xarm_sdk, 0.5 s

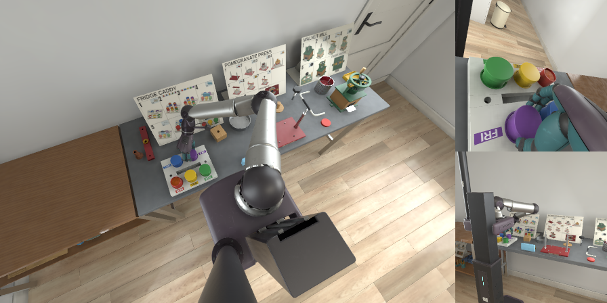R 431 157 65, -1 1 -100, -76 65 1, 51, tips 16 14 124, 25 80 125, 5 79 124, -10 43 56, -22 42 51. Base. Camera -3 128 905, 39 -17 -90, -40 -92 0
arm.set_servo_cartesian([431.4, 157.1, 64.6, 179.5, 0.0, -130.2])
arm.set_gripper_position(447)
arm.move_thumb(16.2, 14.0, 124.4)
arm.move_index(25.1, 79.8, 125.2)
arm.move_middle(5.4, 79.3, 124.5)
arm.move_ring(-9.8, 43.2, 55.7)
arm.move_little(-21.9, 42.2, 50.6)
base.move(0.0, 0.0, 0.0)

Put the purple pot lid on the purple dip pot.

arm.set_servo_cartesian([431.7, 156.5, 86.7, 179.5, -0.3, -130.9])
arm.set_gripper_position(702)
arm.move_thumb(16.0, -4.4, 123.4)
arm.move_index(24.7, 95.1, 125.3)
arm.move_middle(5.7, 97.5, 124.5)
arm.move_ring(-9.8, 40.7, 58.7)
arm.move_little(-21.4, 40.2, 52.6)
base.move(-0.2, 0.3, 0.0)
